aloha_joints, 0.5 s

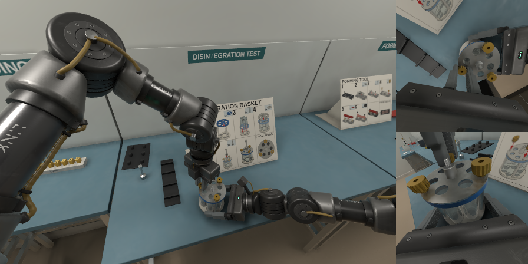R joints 64 39 -102 109 -4 -2 -120, 478 -16 16, 20 90 -39, 98 -22 0, 95. L joints 118 -3 -128 101 -47 21 -26, 485 27 101, 0 0 -100, -62 -78 0, 19. Torso joints 754. Base. Camera 137 7 585, 80 7 -59, 9 -100 0
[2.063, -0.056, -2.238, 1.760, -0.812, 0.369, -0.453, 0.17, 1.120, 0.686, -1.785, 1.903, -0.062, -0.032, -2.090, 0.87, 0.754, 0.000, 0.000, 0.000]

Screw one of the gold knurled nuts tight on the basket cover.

[2.071, -0.059, -2.251, 1.764, -0.792, 0.370, -1.682, 0.00, 1.122, 0.686, -1.785, 1.903, -0.065, -0.030, -2.086, 0.78, 0.753, 0.000, 0.000, 0.000]
